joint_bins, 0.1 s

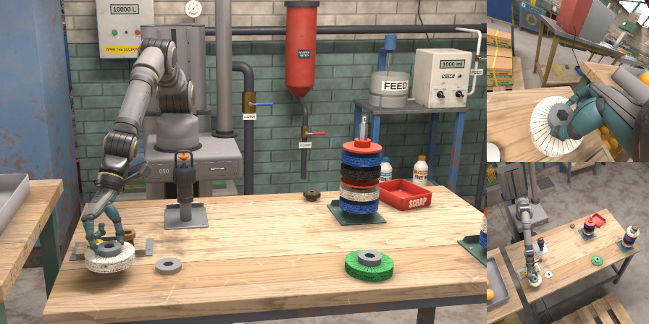R joints 11 49 -7 79 -7 10 50, 657 -153 70, 28 24 -93, 66 -75 0, 28, tips 13 10 105, 12 65 105, 5 37 59. Torso joints 502. Base. Camera 1674 -10 559, -95 13 -30, 13 99 0

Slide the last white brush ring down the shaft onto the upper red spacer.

119 116 125 140 127 128 130 41 128 128 128 128 128 128 128 128 128 128 128 128 128
